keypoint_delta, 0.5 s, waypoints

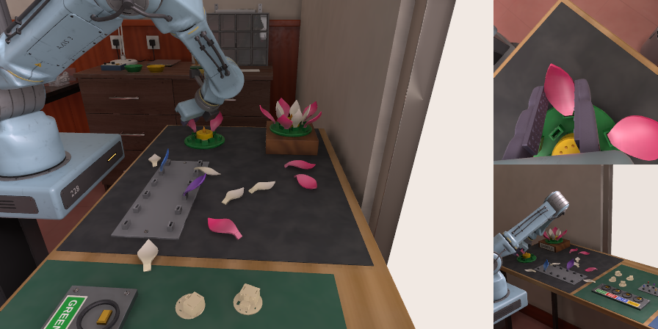R -151 274 859, -50 69 52, 69 -5 72, 27. Camera 324, 0 44 90, 100 0 0

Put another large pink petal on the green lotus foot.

R502506497507501507496501495
